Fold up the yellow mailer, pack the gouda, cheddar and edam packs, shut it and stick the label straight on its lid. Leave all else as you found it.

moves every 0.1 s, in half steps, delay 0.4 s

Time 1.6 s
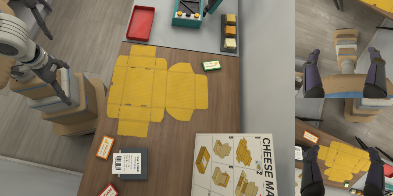C571 R422618306500600500477500597126t500426646i500574647e413541255 L396610370500600500522500403126t500575646i500426647e381531421

hold
hold
hold
hold
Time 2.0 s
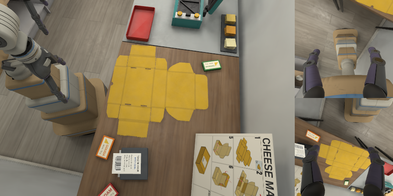C571 R422612306500600500477500597126t500426646i500574647e413534256 L396604370500600500522500403126t500575646i500426647e382524421

B501500499
B505500493
B512501482
B519502470
B527502459
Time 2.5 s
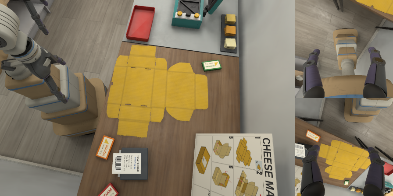C571 R422612306500600500477500597126t500426646i500574647e413534255 L396604370500600500522500403126t500575646i500426647e382524421

B533502450
B538503442
L497496501 B541503437
B542502436
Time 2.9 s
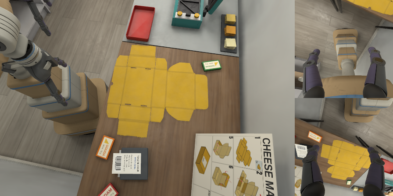C571 R424612303500600500482500598126t500426646i500574647e413534253 L402604368500600500517500402126t500575646i500426647e390524420

B543502435
R497496501 B541502438
B537502444
B531502452
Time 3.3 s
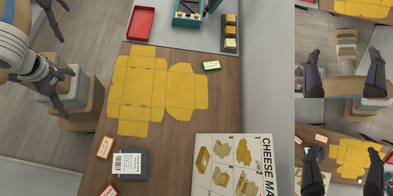C571 R430612292500600500498500600126t500426646i500574647e411534245 L419604360500600500501500400126t500575646i500426647e415524413

B524502463
B517501474
B509501486
hold
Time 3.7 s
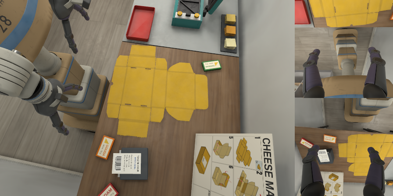C571 R435612279500600500516500599126t500426646i500574647e407534236 L436604348500600500483500401126t500575646i500426647e442524400

hold
hold
hold
hold
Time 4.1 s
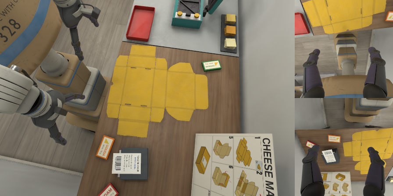C571 R436612273500600500524500597126t500426646i500574647e404533232 L443604341500600500475500403126t500575646i500426647e453524393

L499498502499498502500
L504502497495490502500
L510510490487476507500e516514516
L519518479481460513500e524522527
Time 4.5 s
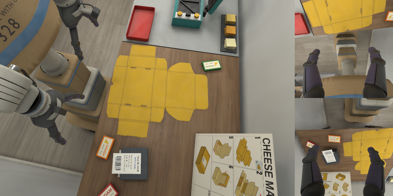C571 R436612273500600500524500597126t500426646i500574647e405533232 L443604342500600500475500403126t500575646i500426647e453524393

L530524471476442519500e533536539
L543530464470426525500e539548549
L556536465467410534500e543558566
L572542469466396540500e542570576
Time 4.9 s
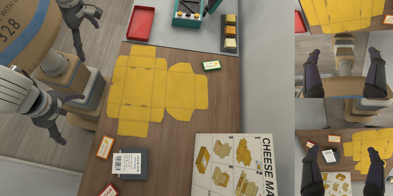C571 R436612273500600500524500597126t500426646i500574647e405533232 L444605340498600496483496402126t500575646i500426647e455525395

L585548479466384548500e536580582
L600556494467374555500e529586592
L612564517466368561500e518588599
L617570541467370562500e504588599
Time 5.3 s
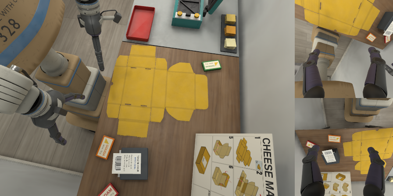C571 R436612273500600500524500597126t500426646i500574647e405533232 L452611332488595473536479409126t500575646i500426647e462534405

L620580568468368565500e492584599
L610584590469374563500e483580591
L599582609469380559500e474570587
L584580620471392552500e469560579
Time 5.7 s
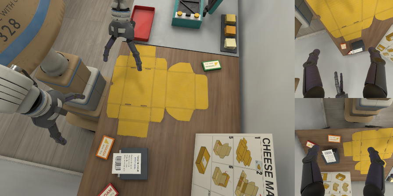C571 R436612273500600500524500597126t500426646i500574647e404533232 L473622329492581442597493476126t500575646i500426647e468551423

L564570619472408542500e469546567
L546558606477424533500e471538552
L531544588482440524500e477526537
L519528561489460515500
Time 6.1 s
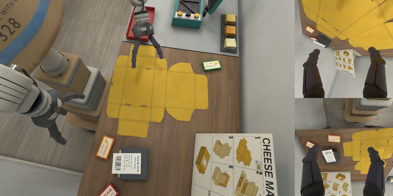C571 R436612273500600500524500597126t500426646i500574647e404533232 L497639345518568429573539556126t500575646i500426647e465567442

L506516533495478509500
hold
L497498501
hold
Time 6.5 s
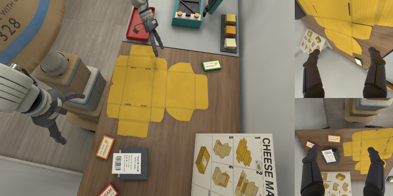C571 R436612273500600500524500597126t500426646i500574647e404533232 L509652367540564434520564574126t500575646i500426647e459574454

hold
hold
hold
L496494500
